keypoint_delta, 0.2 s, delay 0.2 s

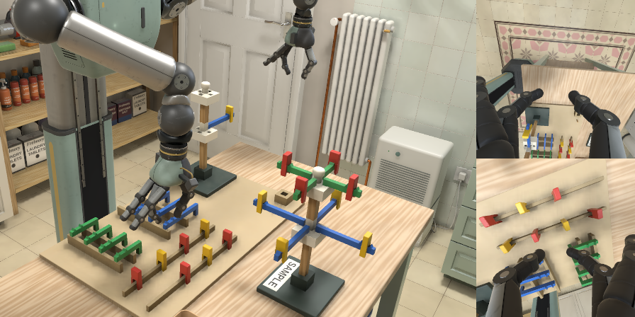R -120 661 979, -7 100 -7, -76 -10 -64, 34, tips 0 -26 145, 23 102 129, 0 25 147, -23 100 132. L 217 501 1592, -1 100 0, 82 1 -57, 41, tips 0 30 145, 23 -103 129, 0 -28 147, -23 -102 130. Base. Camera 795, 3 46 89, 100 -6 0

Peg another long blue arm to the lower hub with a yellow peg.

R490539460484500499510498488t500500500i500500500m500500500r500503497 L500499500496501502504501497t500500500i500499499m500500500r500498499 B500500500
